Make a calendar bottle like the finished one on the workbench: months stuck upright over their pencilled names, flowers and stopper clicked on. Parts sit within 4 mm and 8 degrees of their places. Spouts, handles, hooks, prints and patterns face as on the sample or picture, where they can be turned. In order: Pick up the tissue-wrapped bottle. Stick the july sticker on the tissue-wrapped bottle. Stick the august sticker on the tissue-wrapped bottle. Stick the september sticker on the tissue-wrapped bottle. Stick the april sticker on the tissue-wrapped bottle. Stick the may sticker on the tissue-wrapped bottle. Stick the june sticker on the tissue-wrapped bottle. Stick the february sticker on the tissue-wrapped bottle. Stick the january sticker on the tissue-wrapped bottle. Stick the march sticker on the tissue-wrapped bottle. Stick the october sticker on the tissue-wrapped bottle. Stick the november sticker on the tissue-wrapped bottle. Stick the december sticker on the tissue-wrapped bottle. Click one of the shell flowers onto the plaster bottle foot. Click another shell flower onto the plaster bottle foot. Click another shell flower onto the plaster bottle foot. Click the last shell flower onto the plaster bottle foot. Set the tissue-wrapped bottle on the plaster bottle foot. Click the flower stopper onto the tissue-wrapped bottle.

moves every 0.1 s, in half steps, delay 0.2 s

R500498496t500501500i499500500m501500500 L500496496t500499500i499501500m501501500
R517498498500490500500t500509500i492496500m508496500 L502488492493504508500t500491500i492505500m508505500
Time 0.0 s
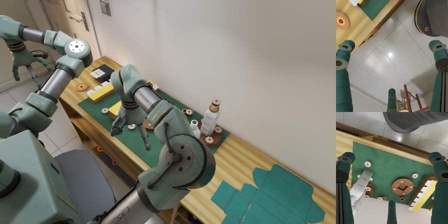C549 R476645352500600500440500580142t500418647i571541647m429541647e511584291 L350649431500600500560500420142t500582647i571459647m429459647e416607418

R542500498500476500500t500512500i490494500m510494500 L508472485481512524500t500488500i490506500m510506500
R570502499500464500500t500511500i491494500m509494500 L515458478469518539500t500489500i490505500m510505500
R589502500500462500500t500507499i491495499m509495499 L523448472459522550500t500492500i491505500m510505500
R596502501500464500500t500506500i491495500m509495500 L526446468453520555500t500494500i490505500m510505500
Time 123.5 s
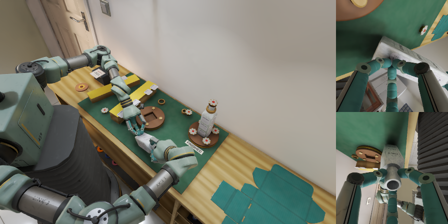C549 R494677355462570560408476469023t500481646i517510646m484512646e462633274 L472703392540571442591460512003t500509645i509495646m492495645e412651485

Rt502518491 L502500494t500506501i504498500m495497501
Rt502518491 L502506494t500511502i509495501m490494502
Rt502518491 L497510501t500512501i510494501m490494502
Rt502518491 L491518511i509494501
Rt502518491i475485483m526487484 L486524522t500508501m495497501
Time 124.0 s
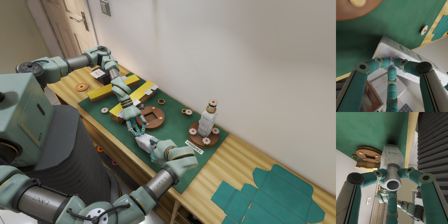C549 R494677355462571560408476469023t500481645i517511646m483511646e462633274 L473703391540571442591460512015t500515646i513493646m485492646e413652485

Rt502518491i475485484 L483520525498500499500t500505501i503498500m497497501
Rt502518491i476486485 L481508528495500497500i501500500
Rt502518491 L477494530492500494500t500499500i499500500m499500500e457498529
Rt502518491 L475482534487500491500m500501500e449490533
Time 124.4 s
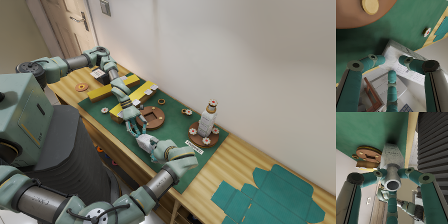C549 R495677355462571560408476469023t500481645i516511646m483511646e462633274 L471707395540571441591460513031t500525647i521488647m480488647e408654488

Rt502518491 L478480529487500491500
Rt502518491 L484486516m501500500
Rt502518491
Rt502518491 L498496499
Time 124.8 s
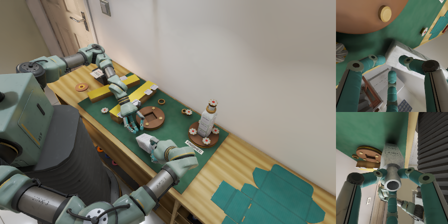C549 R494677355462571560408476469023t500481645i516511646m483511646e462633274 L467705400543564437589456516030t500523647i520488647m480489647e400652493

Rt502518491
Rt502518491
Rt502518491 L496482502
Rt502518491 L493452510
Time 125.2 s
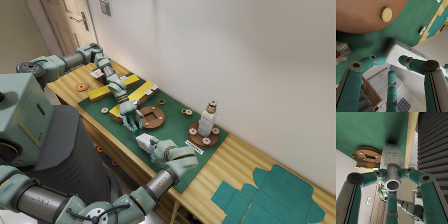C549 R495677355462571560408476469023t500481645i516511646m483511646e462633274 L467705400543564436588456516030t500523647i520488647m480489647e400652493

R491488511495498497500t502518491i476485484 L485434533
R478474529484498492500t502518491 L473436566501498503500
R465458549472498484500t502518491 L464452596
R455450564467500478500t502518491 L458468614501498503500
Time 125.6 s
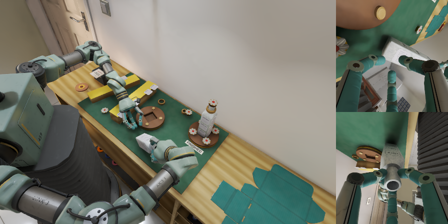C549 R494676355462572558408477469023t500481645i516511646m483511646e463631275 L466697404543564436588456516030t500523647i520488647m480489647e394646496

R449450572463500476500t502518491 L456482620501498503500
R448456574462500474500t502518491 L456490620501498503500
R448462574462500474500t502518491i476486485 L457494618502498504500
R447468575462500474500t502518491 L459496619
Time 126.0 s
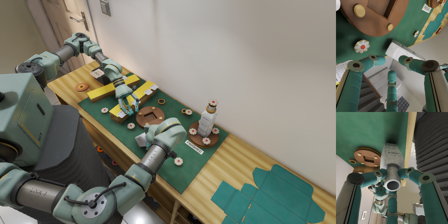C549 R487669366473587542405483473023t500481645i517511646m483511646e464617285 L458692424543565437589458517030t500523647i520488647m480489647e375640503

R446474577463500476500t502518491 L457498618
R444480576463500476500t502518491i476486484 L457498618502498501500
R447484573465500477500t502518491 L457498618501498503500
R451490566468500479500t502518491 L458498616
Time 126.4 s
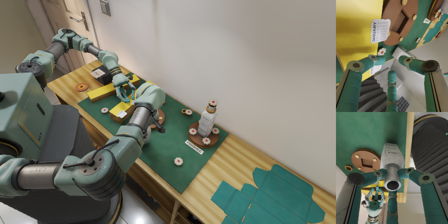C549 R478664380487597520403492476023t500481645i517511646m483511646e463604304 L451692446543566438589459518030t500523647i520488647m480489647e359637504

R465492549478488483500t502518491i477486486 L458500616501498503500
R481496525488466489500t502518491i477486485 L458504616503498502500
R494496506496436495500t502518491i476486485 L458504616503498502500
R498496496500406500500t502518491i476486484 L458504616
